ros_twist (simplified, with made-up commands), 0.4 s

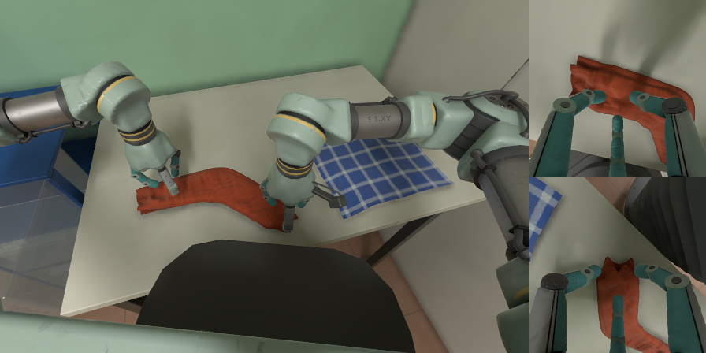R 357 -19 851, 0 0 -100, -51 86 0, 55, tips 0 -36 146, 31 18 146, -31 18 147. L 407 266 851, 0 0 -100, 96 -29 0, 41, tips 0 28 146, 25 -14 147, -25 -14 147. Base. Camera 99 8 1310, 60 5 -80, 9 -100 0

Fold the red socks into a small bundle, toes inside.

right_twist: {linear: {x: -0.002, y: -0.003, z: 0.000}, angular: {x: 0.00, y: 0.00, z: 0.02}}
right_gripper: {position: 0.055}
right_thumb: {thumb_x: 0.000, thumb_y: 0.000, thumb_z: 0.000}
right_index: {index_x: 0.000, index_y: 0.000, index_z: 0.000}
right_middle: {middle_x: 0.000, middle_y: 0.000, middle_z: 0.000}
left_twist: {linear: {x: 0.004, y: -0.012, z: -0.002}, angular: {x: 0.00, y: 0.00, z: 0.15}}
left_gripper: {position: 0.041}
left_thumb: {thumb_x: 0.000, thumb_y: 0.000, thumb_z: 0.000}
left_index: {index_x: 0.000, index_y: 0.000, index_z: 0.000}
left_middle: {middle_x: 0.000, middle_y: 0.000, middle_z: 0.000}
cmd_vel: {linear: {x: 0.000, y: 0.000}, angular: {z: 0.000}}
